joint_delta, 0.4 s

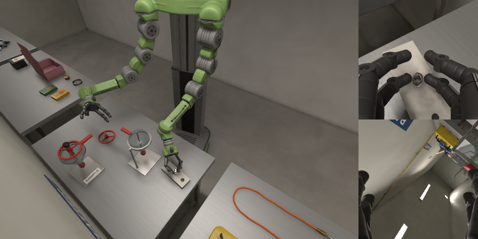R joints 37 20 17 54 -127 113 -77, 617 -291 307, 58 82 0, -62 44 -65, 126, tips 19 -74 147, 18 74 147, -18 74 147, -18 -74 147. L joints -16 4 30 44 110 65 -30, 646 207 76, 61 51 -61, 64 -77 0, 16, tips 19 15 147, 18 -17 146, -18 -17 146, -18 17 147. Torso joints 770. Base. Camera 1114 478 1073, -62 -30 -73, -40 92 -4

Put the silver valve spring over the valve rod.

Rt500500500r500501500 L500500500500500500500486t500492500i500507500m500504500r500495500 B500500500
